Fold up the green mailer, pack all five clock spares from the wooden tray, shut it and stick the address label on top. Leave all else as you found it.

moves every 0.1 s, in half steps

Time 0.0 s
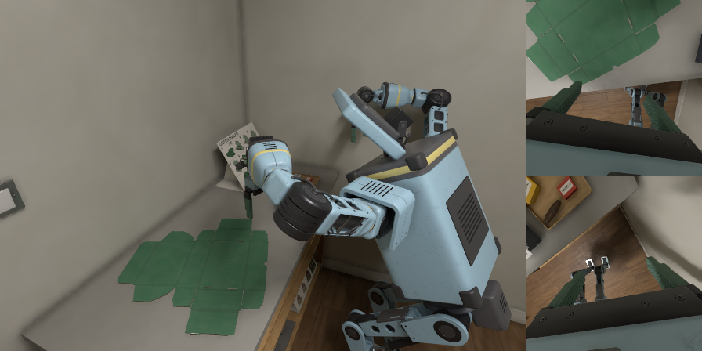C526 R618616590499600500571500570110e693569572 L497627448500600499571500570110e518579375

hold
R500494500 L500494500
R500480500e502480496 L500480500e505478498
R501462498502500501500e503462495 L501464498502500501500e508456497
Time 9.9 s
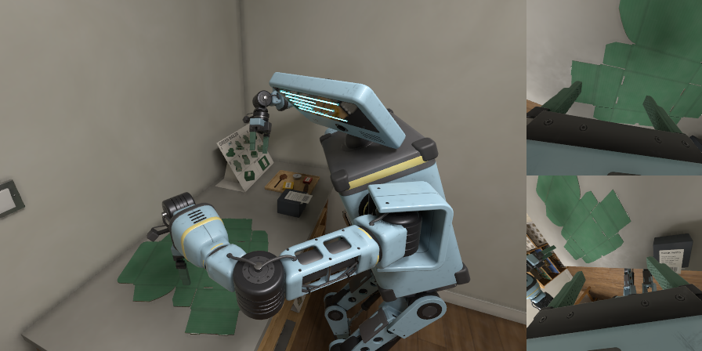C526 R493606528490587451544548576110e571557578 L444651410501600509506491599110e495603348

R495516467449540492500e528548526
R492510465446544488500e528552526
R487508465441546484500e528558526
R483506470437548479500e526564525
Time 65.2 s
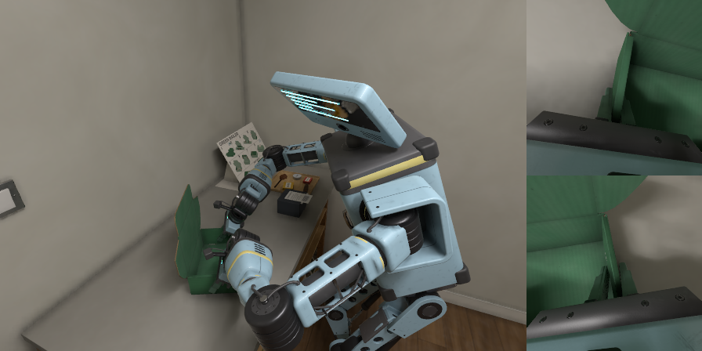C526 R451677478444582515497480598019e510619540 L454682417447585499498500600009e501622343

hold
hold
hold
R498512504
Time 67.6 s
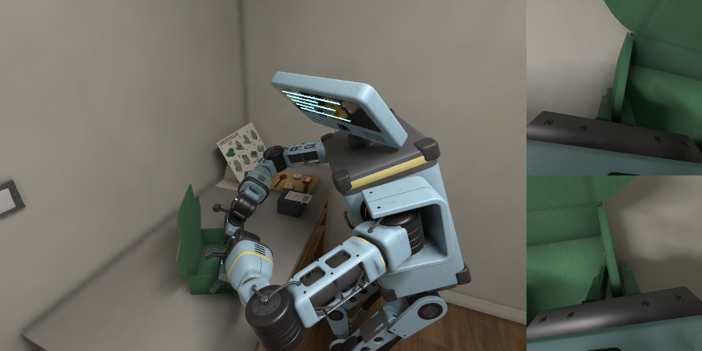C526 R451681479448584515496480598025e510620539 L455682417447585500498499600009e501622344

hold
R494524508 L499514497498502504500
R493506506500502509513 L499504502497502507529
R493492501491502509500 L499492502
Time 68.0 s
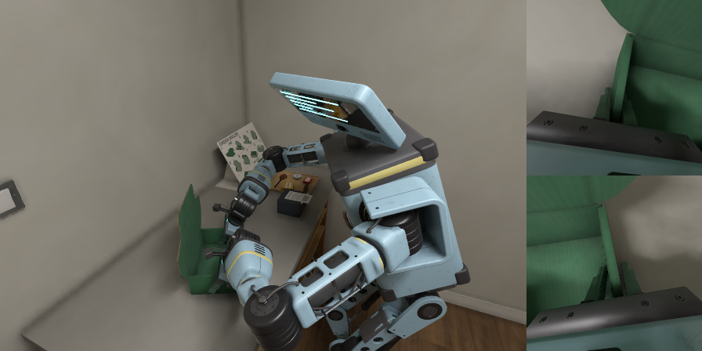C526 R451680479448584515497481598034e510620540 L454681417446584499498500600020e501622344

R495476497481502507500 L502476501
R505444498478502494500e508470530 L507444499501500494500e494464493
R513412500482502483540e503448528 L516416499502500481540e489446490
R517406515485502475540e505446531 L526408488500500476540e494444484
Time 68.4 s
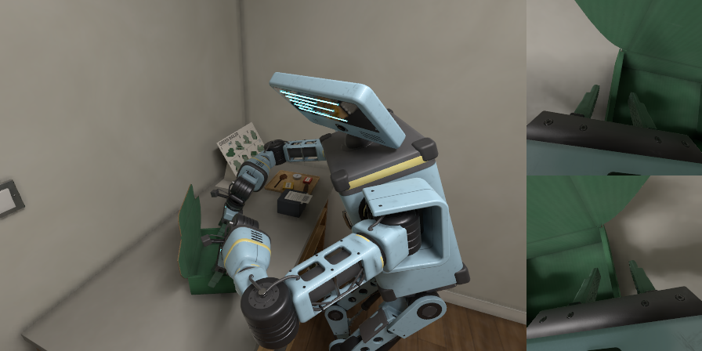C526 R453666479454589504498495600059e512614545 L457668417453588499499500600059e500615342

R519422535488502474540 L536420475500500476540e503454475
R516442565494500475540 L547444451501500478540e522464453
R517466592498500477529 L559470430500500480529
R519478601499502479500 L564480419499500482500
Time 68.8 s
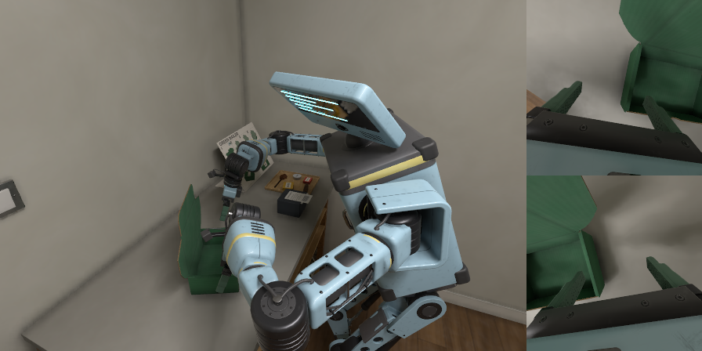C526 R456655492469595500498499600109e517606555 L466657407465594500499500600110e504607333

R527484603500502480500 L565482418499500482500
R541486596500504485500 L564480419499500482500
R555490590501506489500 L565482418499500482500
R568494582499508493500e572486562 L565482418501500483500
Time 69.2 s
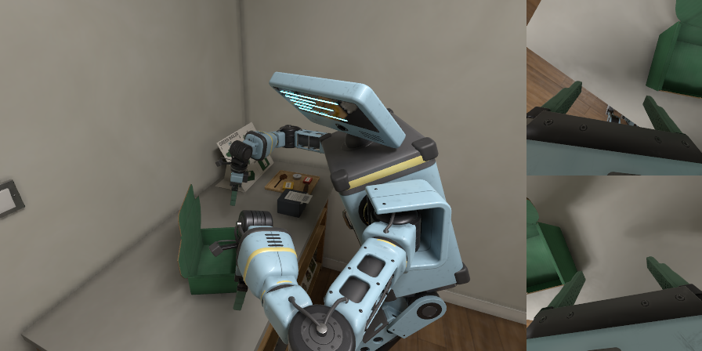C526 R466651515480598500501500600110e529604569 L481652387478597500499500600110e518604317

R575498575500510496500 L561482425501500483500
R579498572500512496500 L540490452
R579498572500512496500 L514498484500500496500
R578500574500510496500
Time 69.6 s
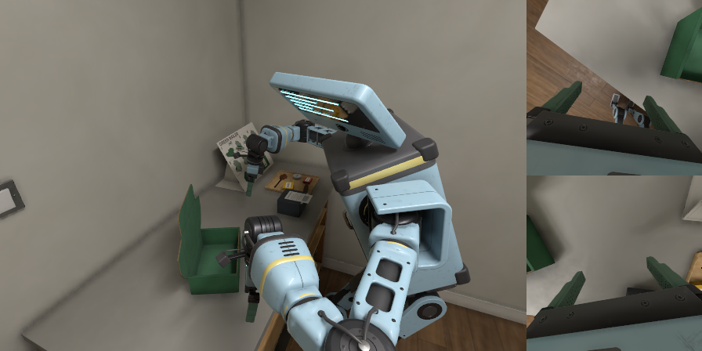C526 R484650532483598502510500600110e548601581 L488650379484599500499500600110e529601309

R579500572500510496500
R580498570500510496500
R582498571500510496500
R580498570499510497500
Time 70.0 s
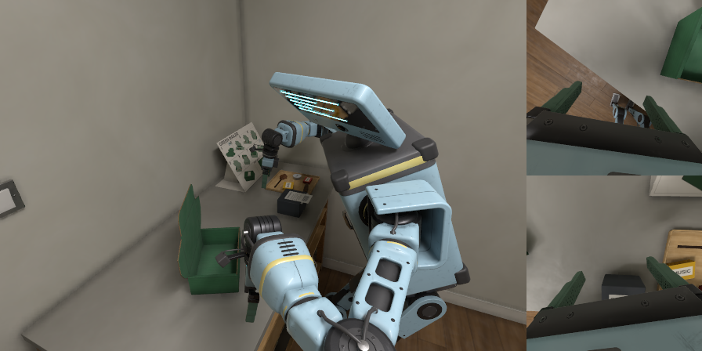C526 R501650548485599503517500599110e571599588 L488650379484599500499500600110e529601309

R580498570499512497500
R579498572502512496500 L500500500
R579498572500510496500
R580498570499510497500e603488482
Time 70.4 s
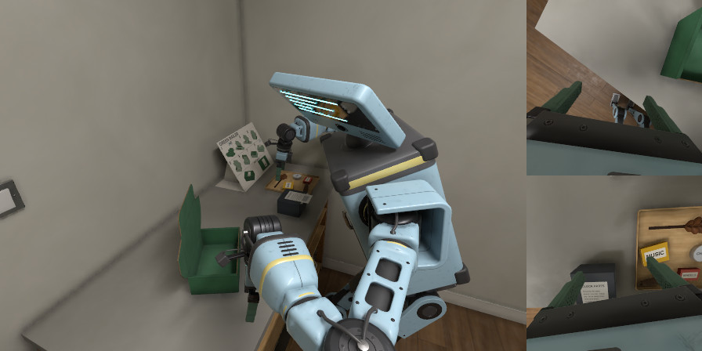C526 R519650564487599503525500597110e595594588 L488650379484599500499500600110e529601309

R580498570499510497500
R580498570499510497500
R581498573502510496500
R582498571502510496500
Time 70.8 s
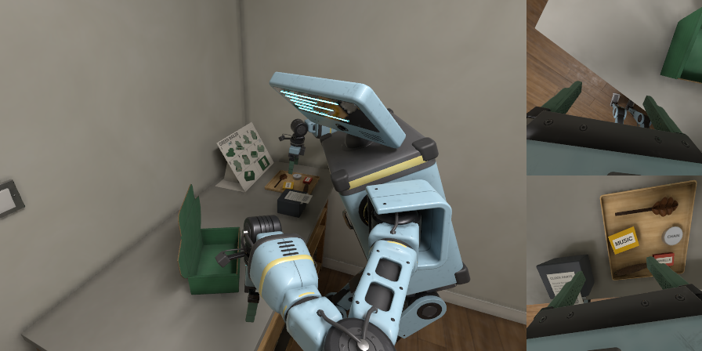C526 R536649579489599504533500595110e617591582 L488650379484599500499500600110e529601309

R580496570500512496500e571492462
R580496570499512497500e560494462
R575498566499510497500e552496465
R547500542
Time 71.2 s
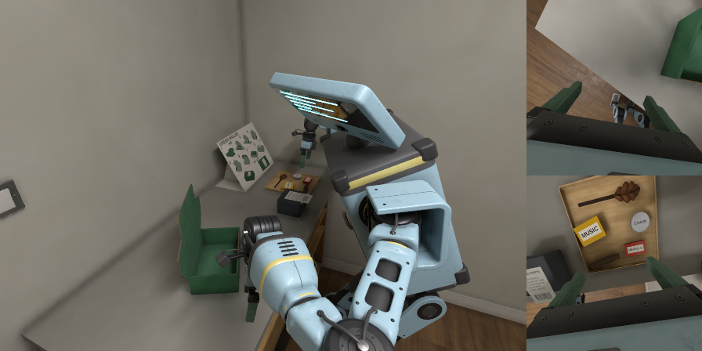C526 R552648593491600504539500592110e632589573 L488650379484599500499500600110e529601309

R514500513
hold
hold
hold
hold
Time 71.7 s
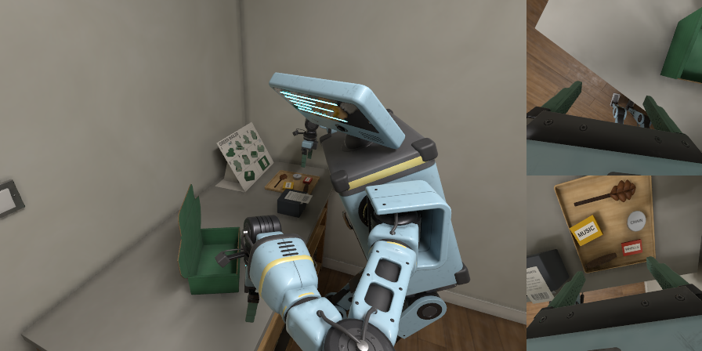C526 R553648594491600504540500592110e633589573 L488650379484599500499500600110e529601309

R500500500 L502500501
R502498501 L503498499
hold
hold
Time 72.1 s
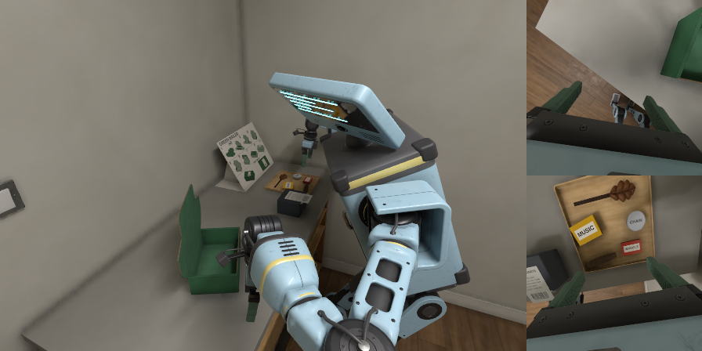C526 R554648595491600504540500592110e633589572 L489649379484599500499500600110e529601309

hold
R483510508501480498460
R466518515502458496460
R460522519502450496460
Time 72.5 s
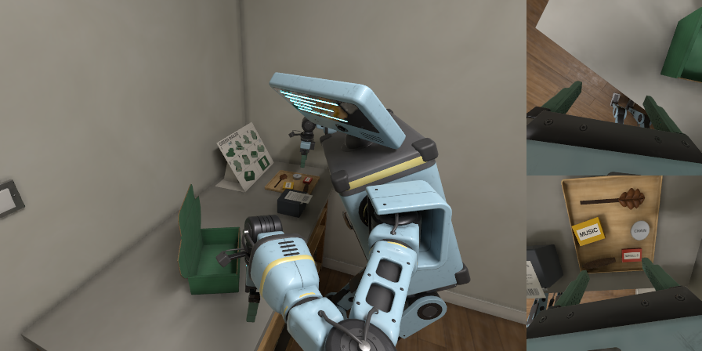C526 R549651597492600503520498598087e629589575 L489649379484599500499500600110e529601309

R462522520502448496470e459512527
R463520518500450496500
R463518518501450498500
R463522518501450498500
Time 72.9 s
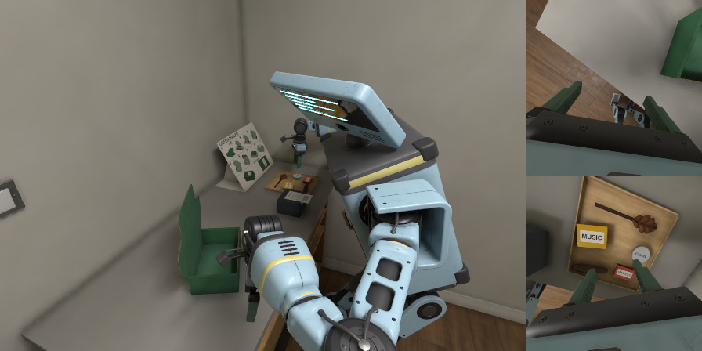C526 R541655601494600501481498598064e620591581 L489650379484599500499500600110e529601309

R462520520502450496500
R462520520502450496500
R463520518502450496500
R463520518501450498500e453514516
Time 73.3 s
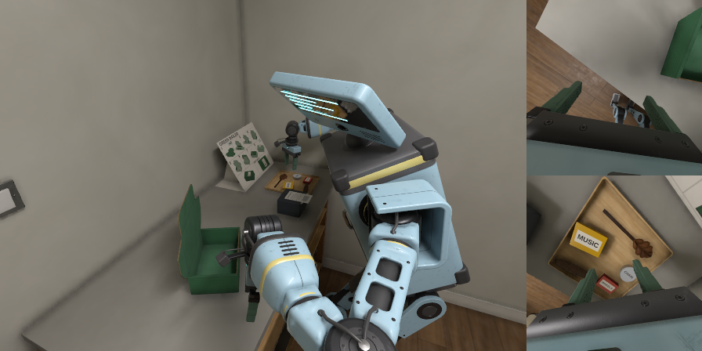C526 R532660605496600500445498584064e609592585 L489649379484599500499500600110e529601309

R462520520501450498500e454516514
R462520520502450496500 Le500494500
R463520518502450496500
R463520518501450498500
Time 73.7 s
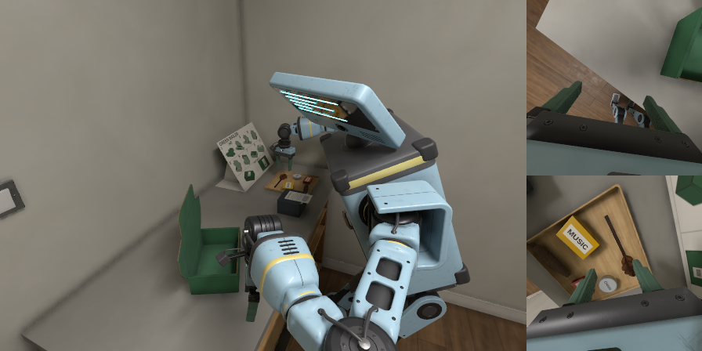C526 R524664609499600500418499557064e599595588 L489649379484599500499500600110e529600309

R466520517501454498500
R480510510501472498500
R494502504
hold
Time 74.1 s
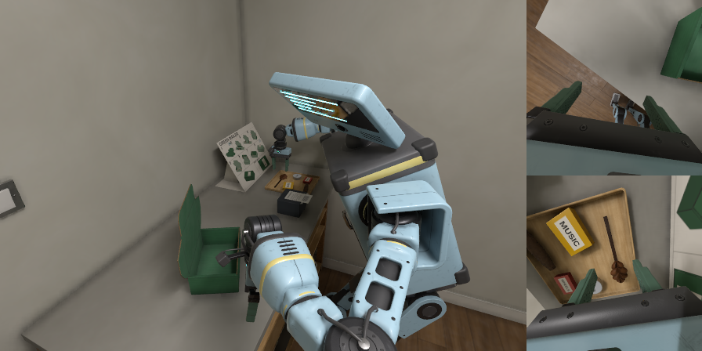C526 R520666611500600500409500542064e592596589 L489649379484599500499500600110e529600309

hold
hold
R499540502502498501461
R498576504
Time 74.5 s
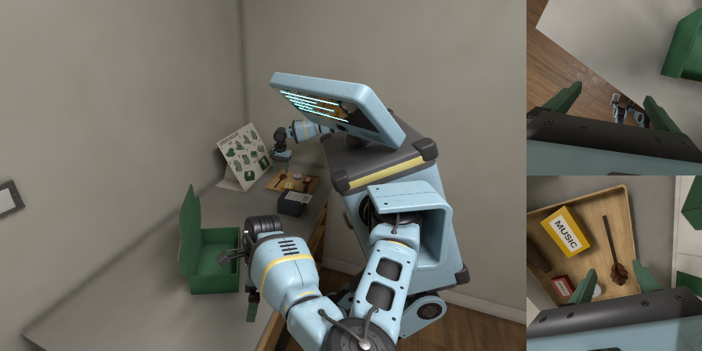C526 R520672611499600500409499541056e592596589 L489649379484599500499500600110e529600309

R500574504
R499552502
R500534500500500500500
R501524498
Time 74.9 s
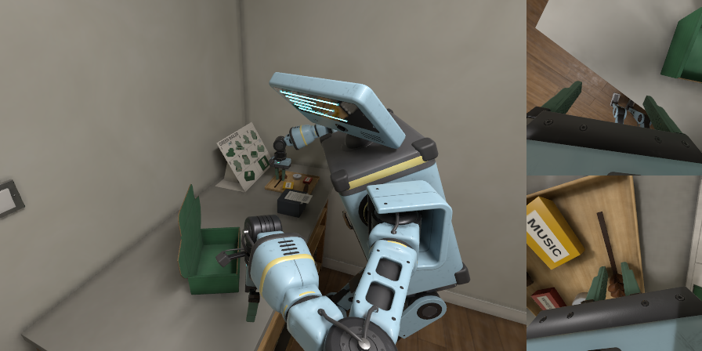C526 R520683612500600500409500541025e588598589 L489649379484599500499500600110e529600309

hold
hold
hold
R500500500500500500475
hold
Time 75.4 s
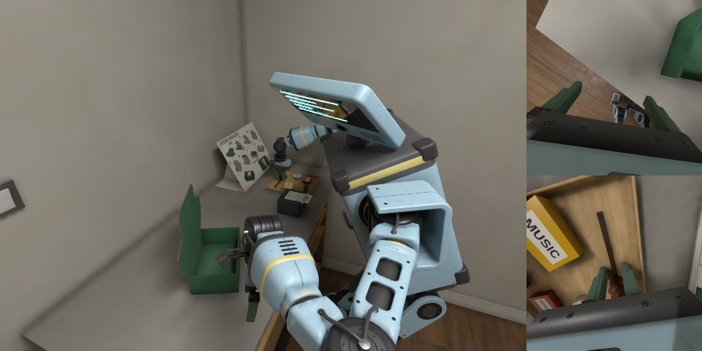C526 R520683611500600500409499541020e587598589 L489649379484599500499500600110e529600309

hold
hold
hold
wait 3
R498454499
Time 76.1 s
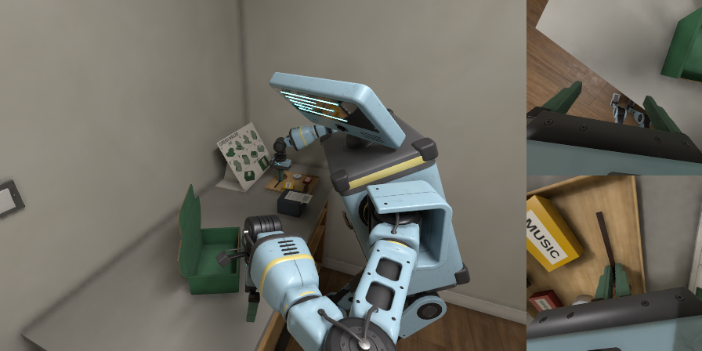C526 R520684611500600500409500541007e587598589 L489649379484599500499500600110e529600309

R493412490
R480410467500496500500
R463432441498492499500
R450462422498490499500
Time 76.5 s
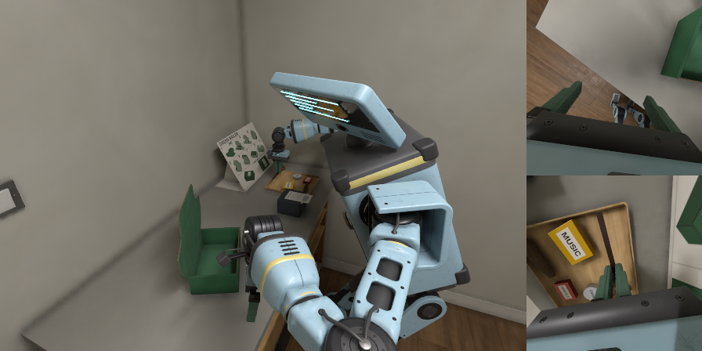C526 R516666604499600500408499538007e590596589 L489649379484599500499500600110e529600309

R444484412499490497500
R444494408501490498500
R444494408500490500500
R444494408498490499500
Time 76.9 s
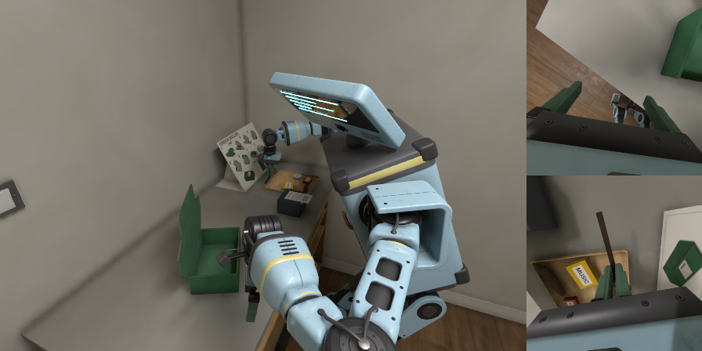C526 R503663584500600501405500531007e580599589 L489650379484599500499500600110e529600309

R444494408498488499500e434504496
R444496408500488500500
R443492409499490502500
R444496408498490499500
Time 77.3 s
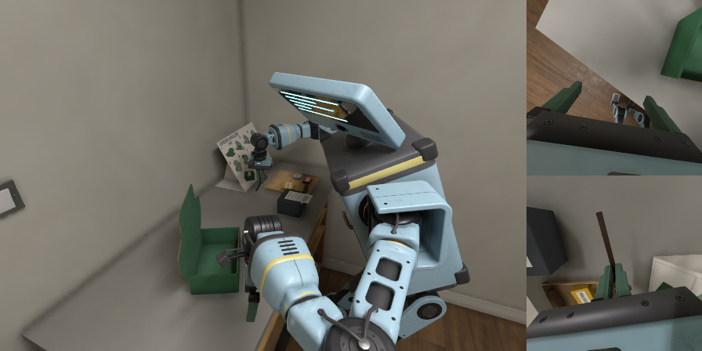C526 R491662564500600500403500523007e564600587 L489650379484599500499500600110e529600309

R444494408498490499500
R444494408500490500500
R443494409500490500500
R444494408500488500500e417498459
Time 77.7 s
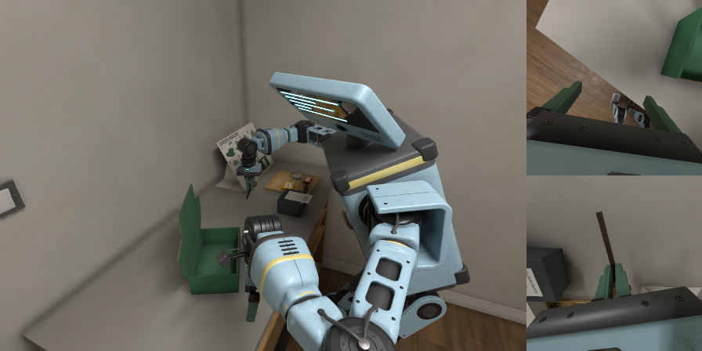C526 R479661544501600500401501515007e546602580 L489649379484599500499500600110e529600309

R444494408500488500500
R444492408500490500500
R446494408498490499500
R449496406497490501500
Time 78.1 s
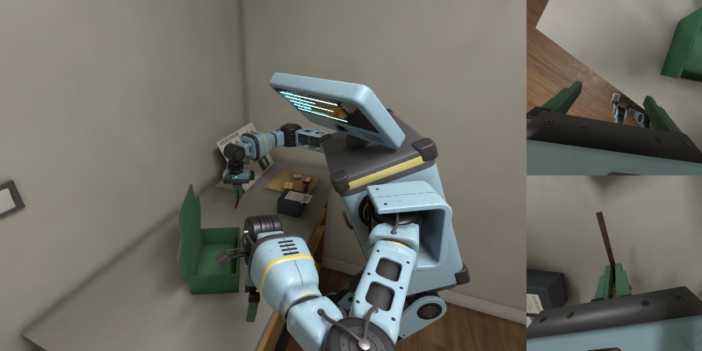C526 R467659523502600500400502507007e528603568 L489649379484599500499500600110e529601309

R455496402499490502500
R466496398500488500500e441496433
R477498397500488500500
R490500394500490500500
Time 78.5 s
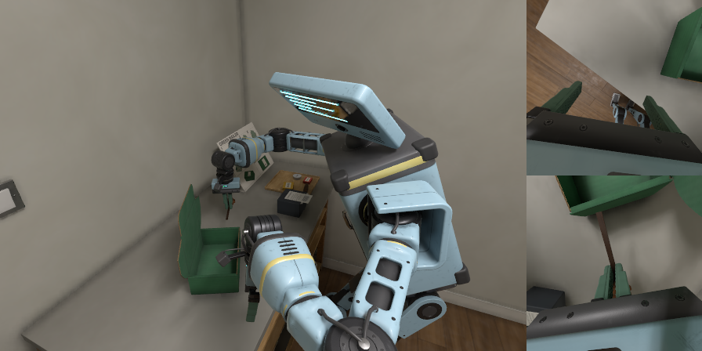C526 R459658501502600500400502498007e515603553 L489649379484599500499500600110e529600309

R501504394500490500500
R505504394499490502500
R509504391500490500500e467500429
R509502391498490499500e467496423
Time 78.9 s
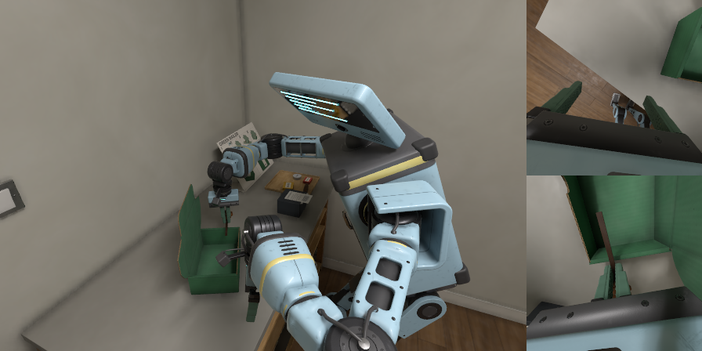C526 R460659477502600500400502491007e506604538 L489649379484599500499500600110e529600309

R509502391498490499500
R510506394500490500500
R508504402500492500500
R506500439
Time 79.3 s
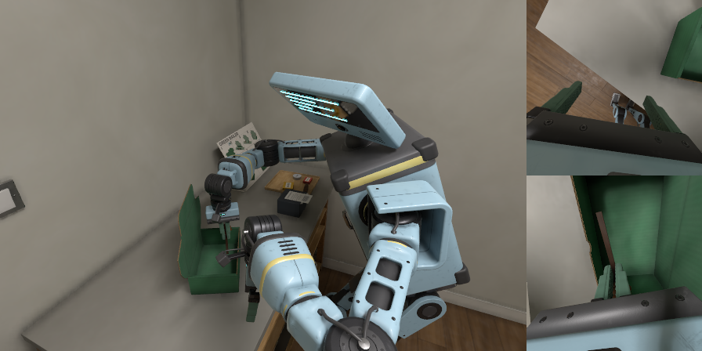C526 R462660454503600500401503484007e501605519 L489650379484599500499500600110e529600309

R502500481
hold
R499500502
R500506500
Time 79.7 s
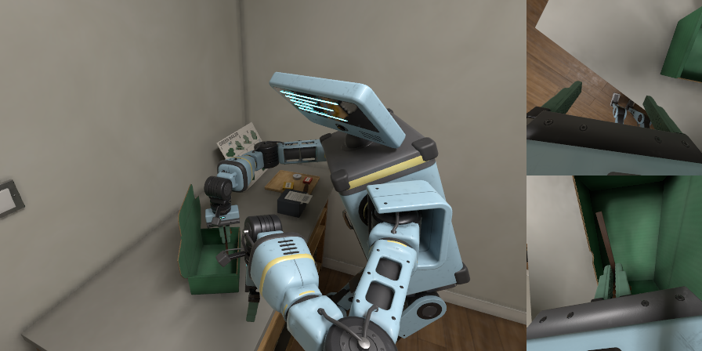C526 R462660452503600500401503483007e501605518 L489649379484599500499500600110e529600309

R503536499500498500500
R502568501e504528497
R504580502
R502572501
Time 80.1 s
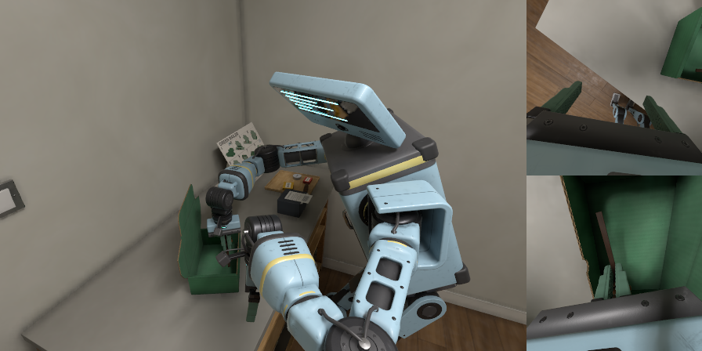C526 R463672451503600500402503482007e502610517 L489649379484599500499500600110e529600309

R503558499
R503540499
R502528501
R502520501500500500510
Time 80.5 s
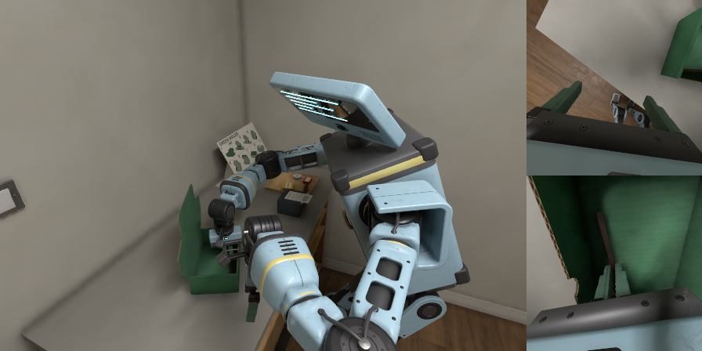C526 R463682451503600500402503483007e503616516 L489649379484599500499500600110e529600309

R500510500
hold
hold
R500502500
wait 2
R500456500
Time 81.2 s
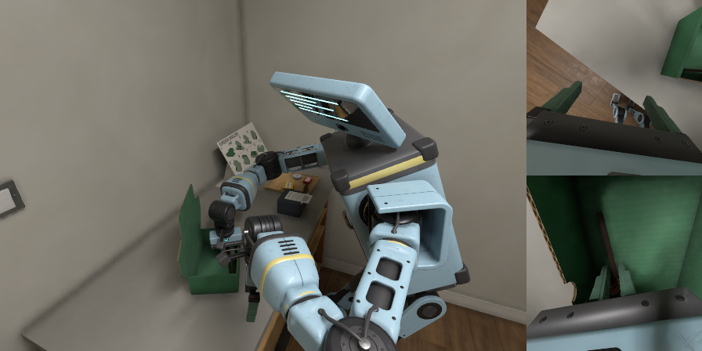C526 R463683451503600500402503483016e503617516 L489649379484599500499500600110e529600309

R503410499e491450514
R503388504e492438518
R502400514500502500540e496448522
R497432549500506500540e505464546
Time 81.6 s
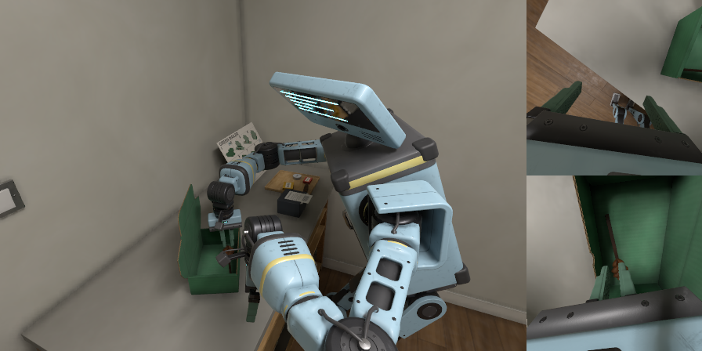C526 R464662453502600500401502483017e501606520 L489650379484599500499500600110e529600309

R492468584500508500540
R489490605500510500532
R489498609500510500500
R490502608501510498500
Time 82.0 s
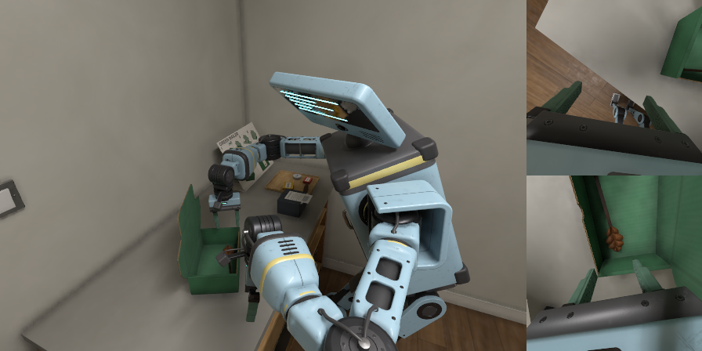C526 R462658471502600500401502489064e506604537 L489650379484599500499500600110e529600309

R490500606500510500500e531494570
R494500608502510501500e536492570
R501500606502510501500e541494568
R517500605500508500500e550496572
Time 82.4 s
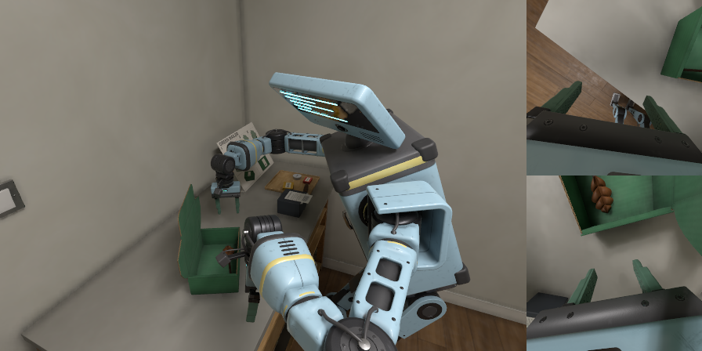C526 R460658497502600500400502498064e514603552 L489649379484599500499500600110e529600309

R533500599500510500500
R554500589500510500500
R568500580500508500500
R578500574502506501500
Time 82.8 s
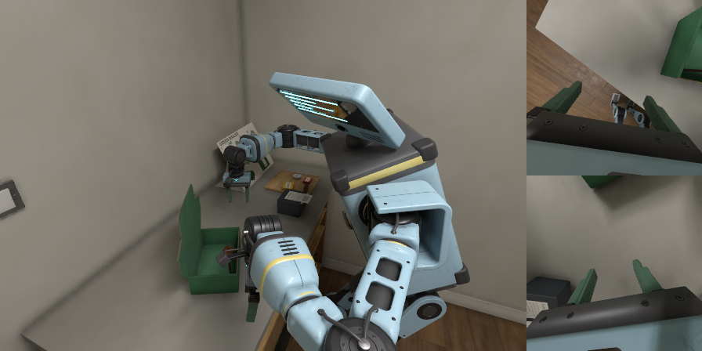C526 R471658518501600499400501504064e529603569 L489650379484599500499500600110e529600309

R583498567502506501500
R586498566501508498500
R586500566499508497500
R584500566500506500500
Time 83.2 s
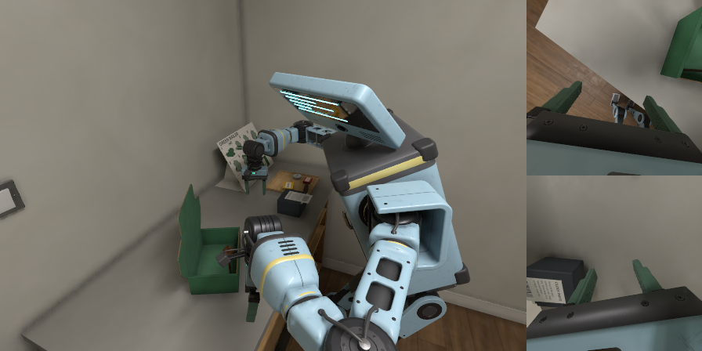C526 R490658533500600500401500510064e549602582 L489650379484599500499500600110e529600309

R584498566500506500500
R584498566501508498500
R584500566501508498500
R584500566500506500500
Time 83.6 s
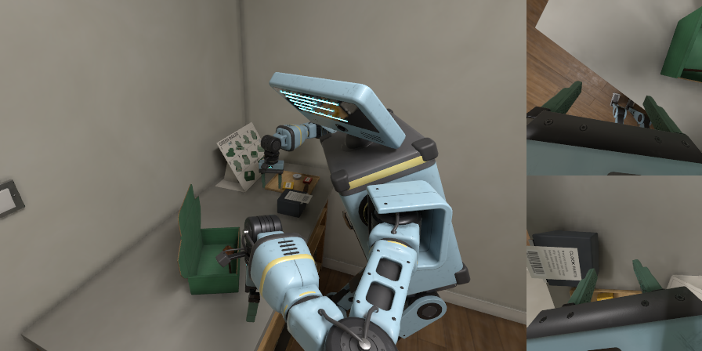C526 R508658548500600500401500515064e574599589 L489650379484599500499500600110e529600309

R586498566500506500500
R584498566500508500500
R583498567500508500500e611486483
R585500568500506500500e616490474
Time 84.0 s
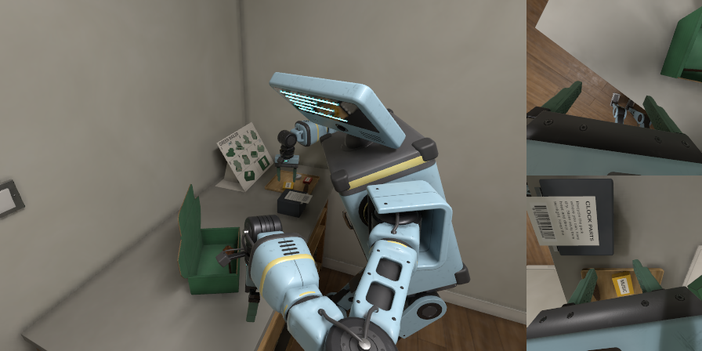C526 R527658563500600500402500521064e600595588 L489649379484599500499500600110e529600309

R584500566500506500500e606490467
R586500566501508498500e595486462
R581504564500508500500e587486459
R567532551500506500500e562492467 L500502500
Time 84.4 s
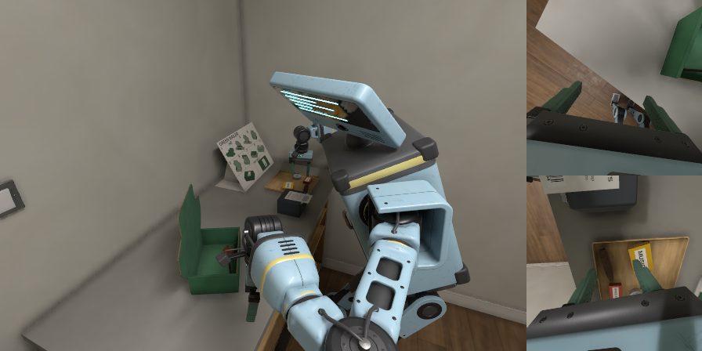C526 R545658577499600500403499526064e622592579 L489649379484599500499500600110e529600309

R547556537e533496480
R524542520
R508514506
hold
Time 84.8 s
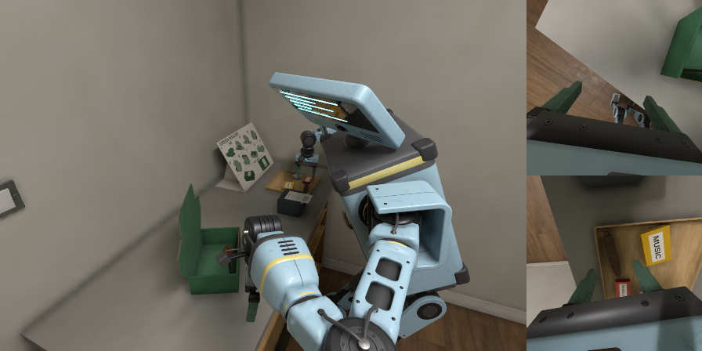C526 R552666582499600500404499527064e627591577 L489650379484599500499500600110e529601309

hold
hold
R502536496500498500469
R504568495500496500500
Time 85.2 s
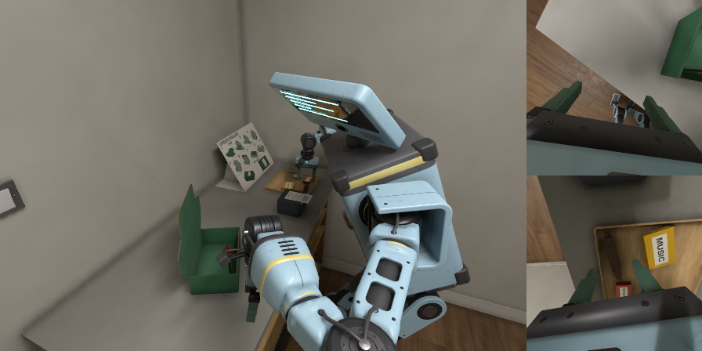C526 R552672582499600500403499526056e626591577 L489650379484599500499500600110e529601309

R505564498e487508509
R503546499
R500532500
R501522498
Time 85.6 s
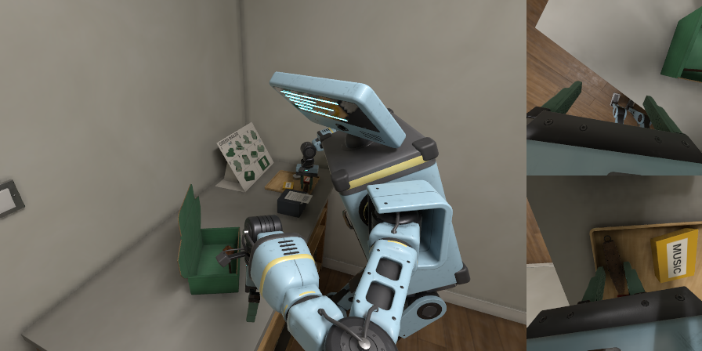C526 R553681581499600500403499525033e623592579 L489650379484599500499500600110e529600309

R500510500
hold
hold
R500500500500500500480
hold
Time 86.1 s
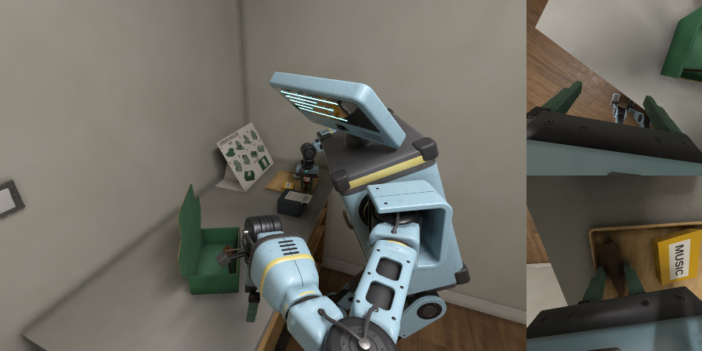C526 R553682581499600500403499525026e622593580 L489650379484599500499500600110e529600309

hold
hold
hold
hold
R500454500
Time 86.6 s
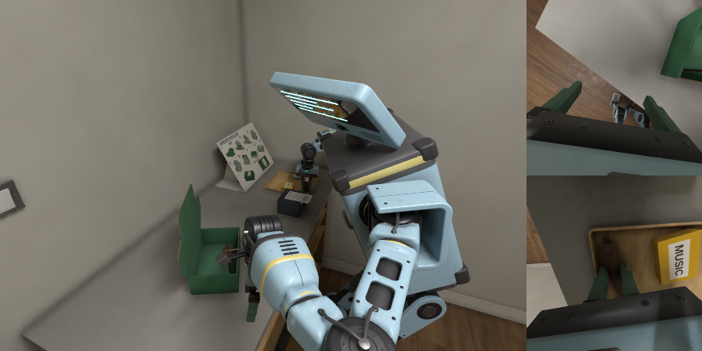C526 R553681581500600500403500525022e622593580 L489650379484599500499500600110e529600309

R498408499e531492481
R494390495e528496482
R485398489500498500500e512498492
R459430470e475502515
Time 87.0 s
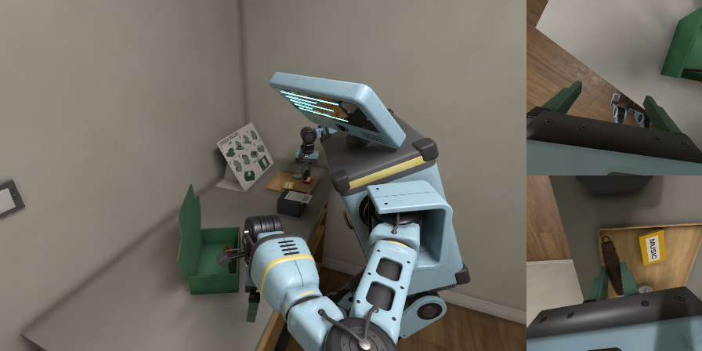C526 R550659580499600500403499525022e628591576 L489649379484599500499500600110e529600309

R429464449500496500500e437508537
R416486439500494500500e414512544
R414496434499494502500e406514540
R415500432
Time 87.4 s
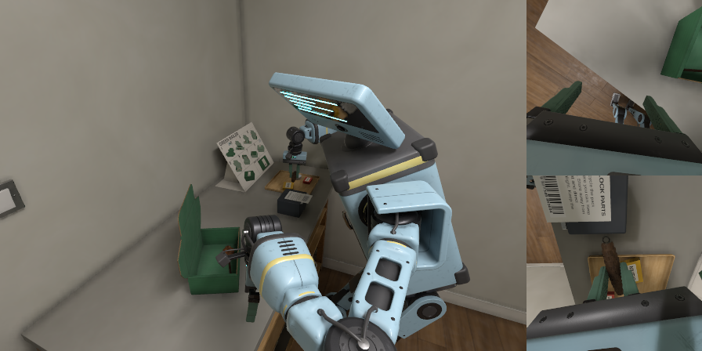C526 R532656566499600500402499521022e610593585 L489650379484599500499500600110e529601309

R416498434501496503500
R415500436501494503500
R413500435499494502500
R414500434499496502500
